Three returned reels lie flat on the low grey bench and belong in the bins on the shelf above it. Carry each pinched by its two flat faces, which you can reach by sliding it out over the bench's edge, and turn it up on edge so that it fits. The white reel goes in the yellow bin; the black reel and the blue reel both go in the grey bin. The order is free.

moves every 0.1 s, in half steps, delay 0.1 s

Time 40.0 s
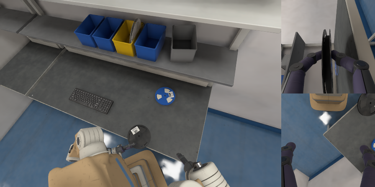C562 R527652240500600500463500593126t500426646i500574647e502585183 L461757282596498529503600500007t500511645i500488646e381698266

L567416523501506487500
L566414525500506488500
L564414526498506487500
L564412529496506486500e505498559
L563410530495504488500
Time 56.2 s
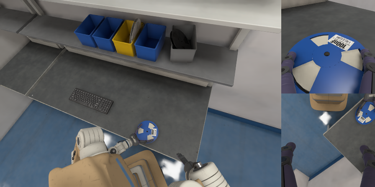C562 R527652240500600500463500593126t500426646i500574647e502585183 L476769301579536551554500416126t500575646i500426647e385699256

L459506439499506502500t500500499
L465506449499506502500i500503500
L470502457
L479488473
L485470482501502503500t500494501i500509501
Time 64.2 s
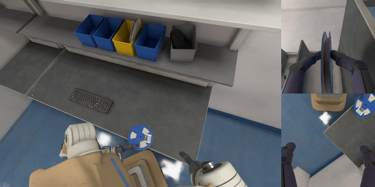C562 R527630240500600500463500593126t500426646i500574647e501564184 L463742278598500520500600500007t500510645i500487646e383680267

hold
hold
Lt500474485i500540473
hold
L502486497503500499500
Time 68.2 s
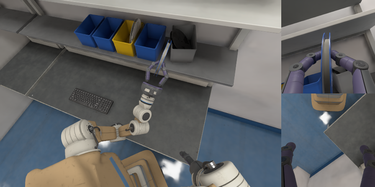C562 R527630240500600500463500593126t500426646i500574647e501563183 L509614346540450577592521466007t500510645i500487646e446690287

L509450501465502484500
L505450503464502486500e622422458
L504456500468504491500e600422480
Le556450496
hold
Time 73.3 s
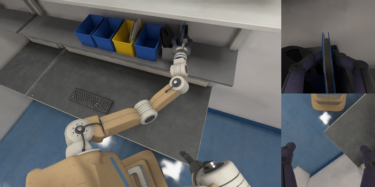C562 R527630240500600500463500593126t500426646i500574647e501563183 L543629402521500598597509479007t500511645i500488645e486649304

L519498491506504525500
L514498492505504519500
L514496488503506511500
L516496484501506505500
L518496481501506503500
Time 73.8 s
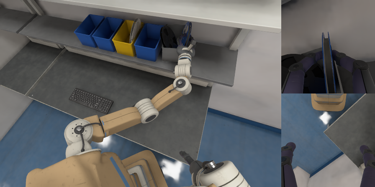C562 R527630240500600500463500593126t500426646i500574647e501563183 L549629401525500597593526476007t500511645i500488645e488646304

L519496479500506500500
L517496480500506500500
L516496481500506500500
L515498483500506500500
L512498484500506500500
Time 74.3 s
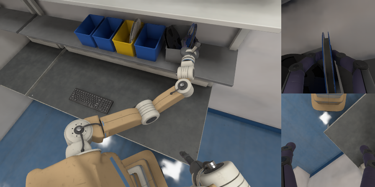C562 R527630240500600500463500593126t500426646i500574647e501563183 L554629397530500595592527471007t500511645i500488645e489646302

L507500488
hold
hold
L498498496
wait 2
Lt500486493i500522489
Lt500501500i500501500
Lt500502500i500498500
Lt500504500i500497500
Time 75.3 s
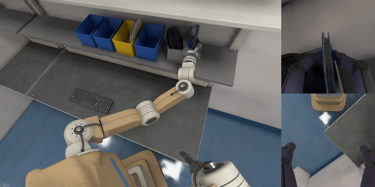C562 R527630240500600500463500593126t500426646i500574647e501563183 L556630395532500595591527469010t500513646i500486646e489646301

Lt500510500i500492500
Lt500510500i500490500
Li500492501
Li500497501
L497494494i500500501
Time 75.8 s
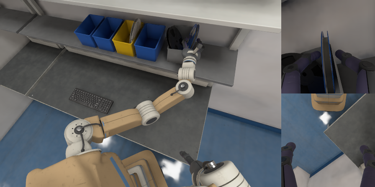C562 R527630240500600500463500593126t500426646i500574647e501563183 L556630395532501595591527469030t500523646i500476646e489646301

L500492493
L501488487
L498480476
L493474461
L487470448
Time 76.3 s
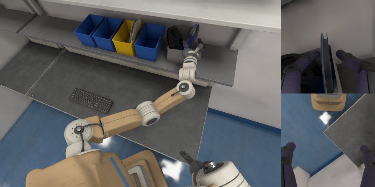C562 R527630240500600500463500593126t500426646i500574647e501563183 L557628393532501595591527469031t500524646i500476647e490646300

L480472435t500502501i500498500e498524476
L477478424e498528471
L474484415499502497500t500512500i500488500e493536465
L468490412498508492500t500518500i500482500
L466494408495514488500t500509500i500491500
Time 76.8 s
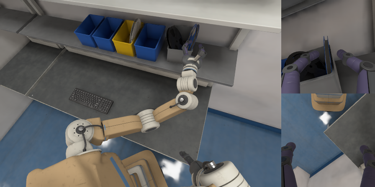C562 R527630240500600500463500593126t500426646i500574647e501563183 L552623376533501594591526468039t500528646i500473647e489654293

L464496407495518485500t500514500i500485500
L468496416495516485500t500514500i500485500
L474498429494514487500
L483498450496510491500
L491496476
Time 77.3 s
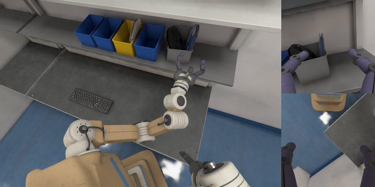C562 R527630240500600500463500593126t500426646i500574647e501563183 L545623354547500588588514454085t500551646i500450647e483665282

hold
L499496497500500500500
hold
hold
hold
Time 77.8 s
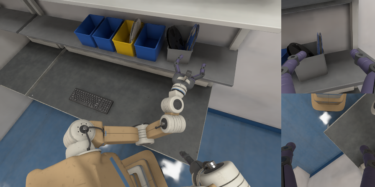C562 R527630240500600500463500593126t500426646i500574647e501563183 L544623352549500587587512452089t500553646i500447647e483666280

hold
hold
hold
hold
hold
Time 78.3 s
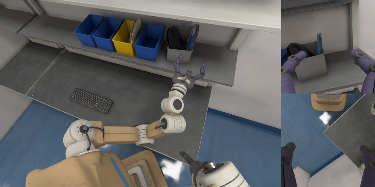C562 R527630240500600500463500593126t500426646i500574647e501563183 L544623352548500587587512452089t500553646i500447647e483666280

done
